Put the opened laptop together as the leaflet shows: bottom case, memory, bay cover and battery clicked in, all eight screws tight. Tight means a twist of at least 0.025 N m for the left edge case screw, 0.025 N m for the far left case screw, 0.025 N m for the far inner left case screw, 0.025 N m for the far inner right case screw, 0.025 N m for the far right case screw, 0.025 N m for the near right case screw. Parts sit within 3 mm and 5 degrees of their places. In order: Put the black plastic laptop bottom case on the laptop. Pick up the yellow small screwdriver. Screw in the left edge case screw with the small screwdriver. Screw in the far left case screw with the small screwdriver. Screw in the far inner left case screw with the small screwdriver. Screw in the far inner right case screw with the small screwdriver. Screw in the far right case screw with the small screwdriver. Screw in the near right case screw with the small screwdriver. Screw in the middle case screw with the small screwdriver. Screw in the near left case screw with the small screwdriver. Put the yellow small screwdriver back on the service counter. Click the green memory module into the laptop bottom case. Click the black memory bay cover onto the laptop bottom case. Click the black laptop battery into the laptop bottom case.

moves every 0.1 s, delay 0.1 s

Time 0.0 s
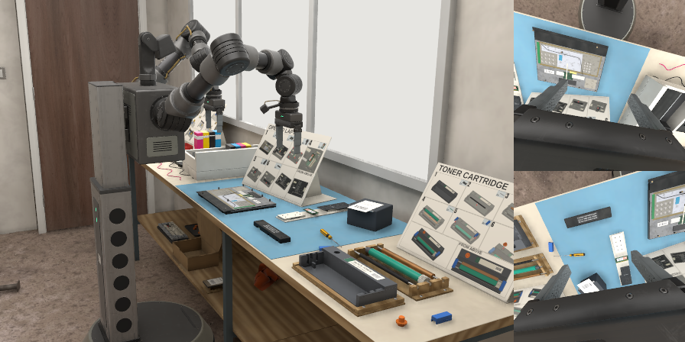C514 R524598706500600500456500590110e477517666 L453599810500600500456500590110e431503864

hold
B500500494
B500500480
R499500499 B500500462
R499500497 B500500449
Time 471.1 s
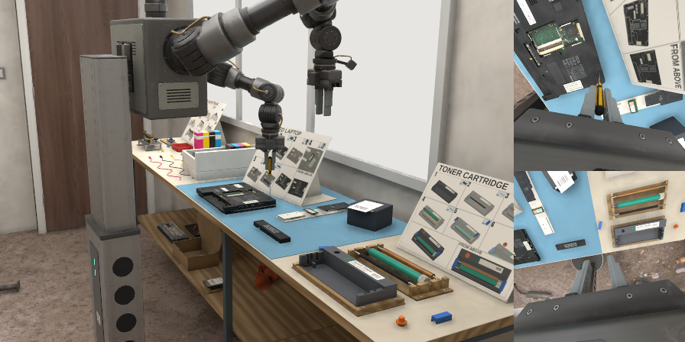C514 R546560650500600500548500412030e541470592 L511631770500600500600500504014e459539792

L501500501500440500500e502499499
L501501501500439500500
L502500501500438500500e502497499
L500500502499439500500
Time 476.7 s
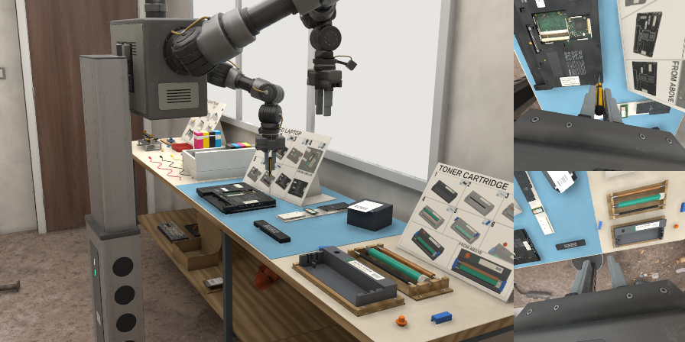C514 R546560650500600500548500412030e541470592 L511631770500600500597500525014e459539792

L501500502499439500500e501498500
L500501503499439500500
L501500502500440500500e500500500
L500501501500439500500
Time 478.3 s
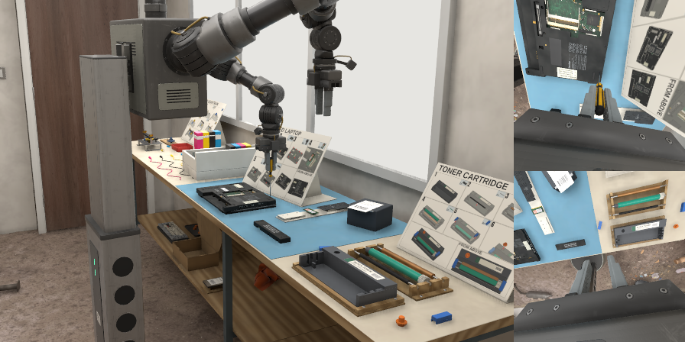C514 R546560650500600500548500412030e541470592 L511632770500600500596500528014e463531791

L497503500501562500500e507486496
L498503501501562500500
L498503501501562500500
L498503502501563500500
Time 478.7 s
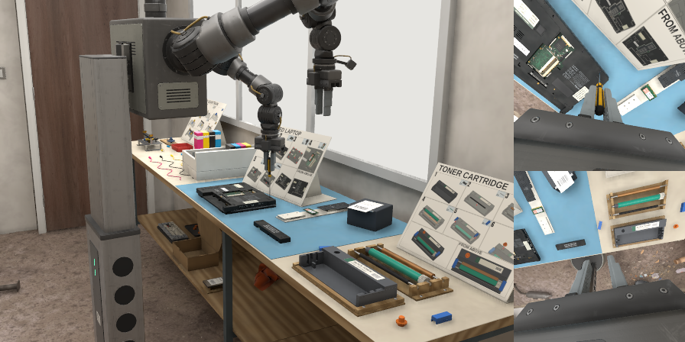C514 R546560650500600500548500412030e541470592 L510632770500600500584500446014e465526790

L499503502501563500500e502496498
L499503503500562500500e500500500
L500503503500562500500e499504501
L501503503500562500500e499501500
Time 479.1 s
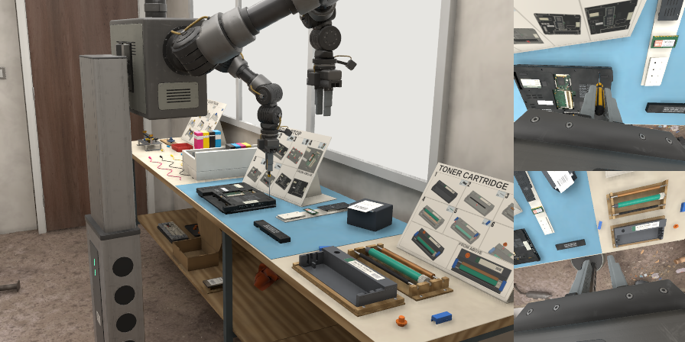C514 R546560650500600500548500412030e541470592 L509632771500600500514500401014e466523789

L500503503500562499500e500502501
L501503503500563499500e499501501
L501503502500563499500e501502500
L502503502500562500500e500502499
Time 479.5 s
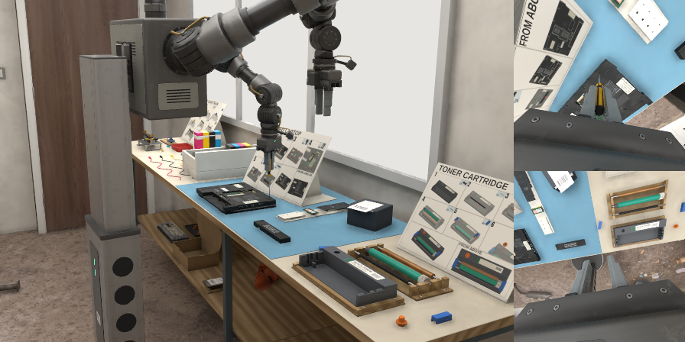C514 R546560650500600500548500412030e541470592 L510632772500600500435500424014e466523790

L502503501500559500500
L501502501500538500500
hold
L499502501500504499500
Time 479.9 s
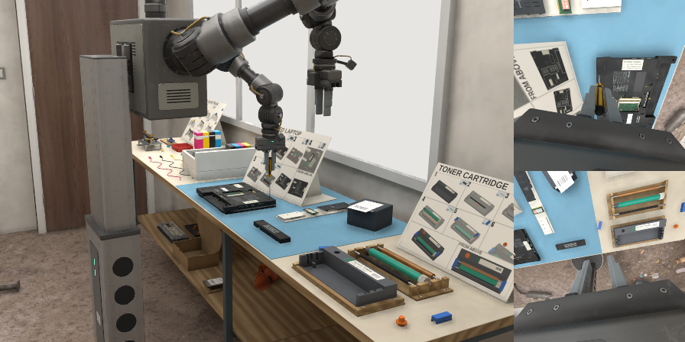C514 R546560650500600500548500412030e541470592 L510632772500600500402499479014e467522789

hold
hold
hold
hold
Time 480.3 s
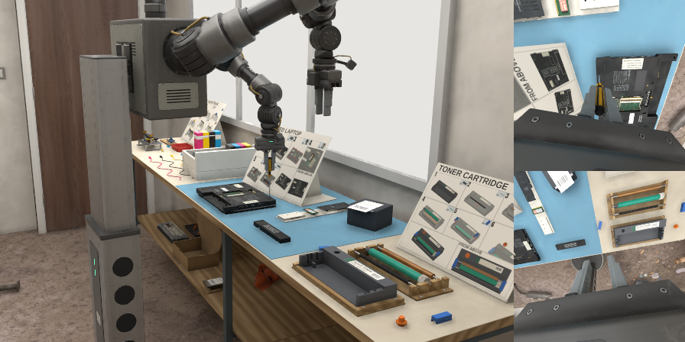C514 R546560650500600500548500412030e541470592 L510632772500600499402500481014e467521789

hold
hold
L499500500
L499497499501496500500
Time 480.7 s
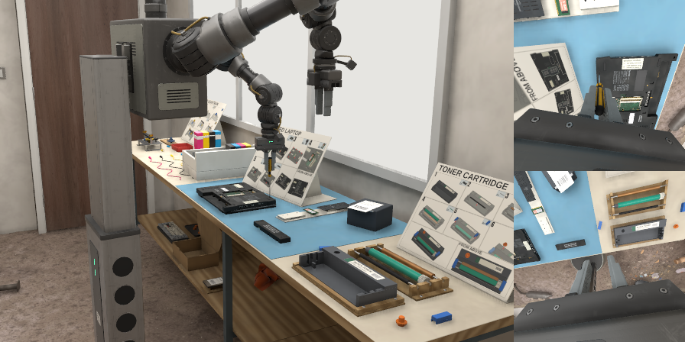C514 R546560650500600500548500412030e541470592 L510632772500600500402500481014e467521789

L499497500500476500500
L499498499500455500500
L499500499500443501500
L499500499500440500500
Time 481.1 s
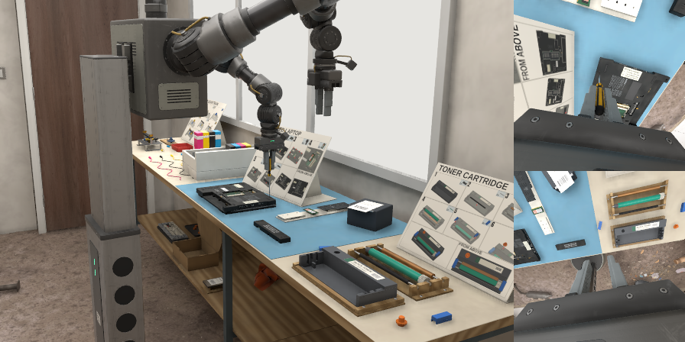C514 R546560650500600500548500412030e541470592 L510631772500600500418500443014e465523791

L499500499500438500500
L499500499500439500500
L500500498500439500500
L500500498500440500500
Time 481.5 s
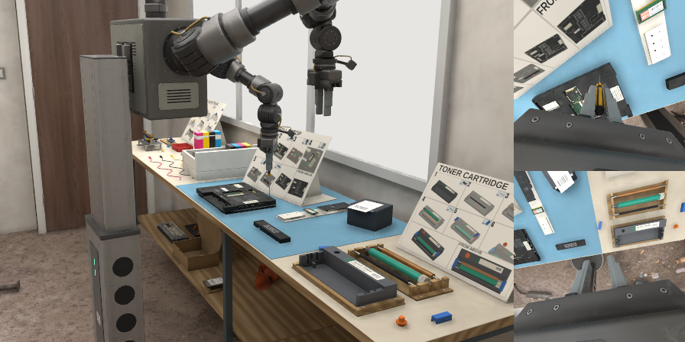C514 R546560650500600500548500412030e541470592 L509631771500600500490500400014e462529792

L500500498500440500500
L501500499500439500500
L501500499500439500500
L501500499500440500500
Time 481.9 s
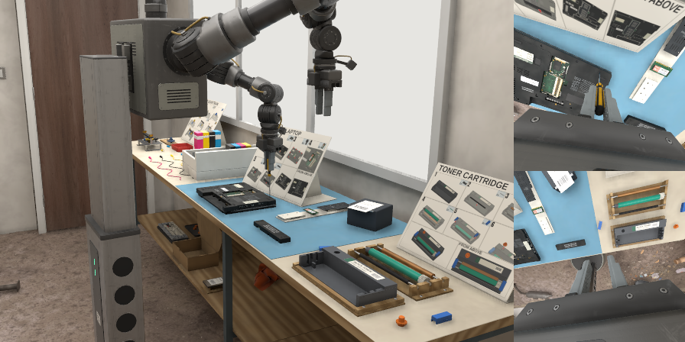C514 R546560650500600500548500412030e541470592 L510631771500600500569500427014e460535793

L501500499500440500500e499507498
L502500499500439500500e501502498
L502500499500439500500e502500498
L501500500500439500500e501501499
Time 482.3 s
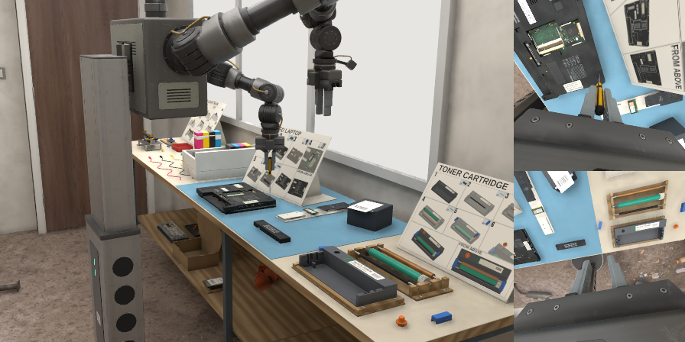C514 R546560650500600500548500412030e541470592 L510631770500600500600500504014e459539792

L501500501500439500500e501500499
L501500501500439500500e501501499
L501500502499440500500e501498500
L501500502499438500500
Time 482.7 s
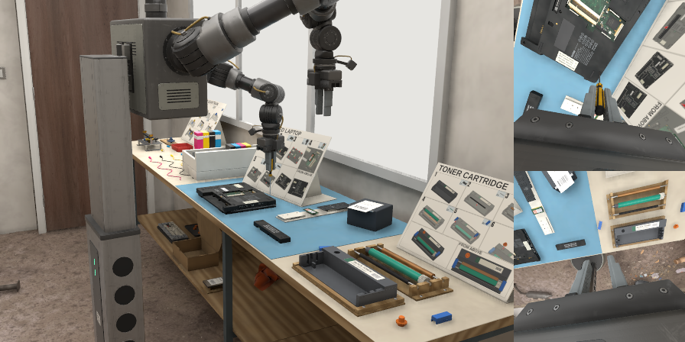C514 R546560650500600500548500412030e541470592 L511631771500600500563500578014e460539792

L501500502500438500500e499500500
L499501501500443500500
L501502501500463500500e499500500
L499504500500489500500
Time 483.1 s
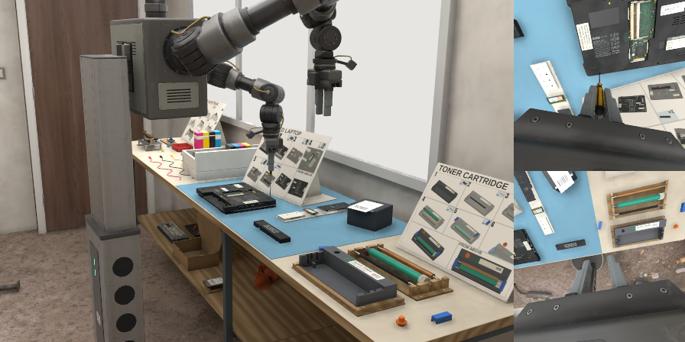C514 R546560650500600500548500412030e541470592 L511632771500600500487500599014e459540792

L501502500500521500500
L500502498501546500500
L500502499500558500500
L500502499500561500500
